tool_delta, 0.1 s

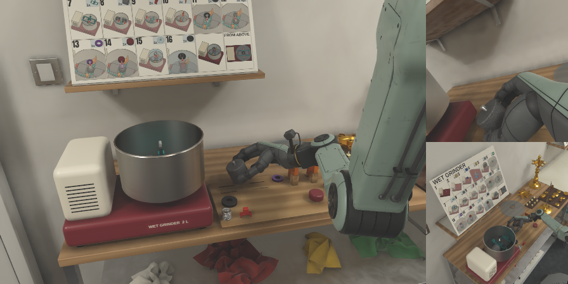R 68 489 828, -83 54 -12, -15 0 99, 51, tips 19 20 149, 30 90 150, 8 90 150, -13 51 68. Base. Camera 562, -1 43 90, 100 3 0

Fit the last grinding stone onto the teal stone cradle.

R535498483501491500485t503532493i498483497m500483495r500500500 B500500500
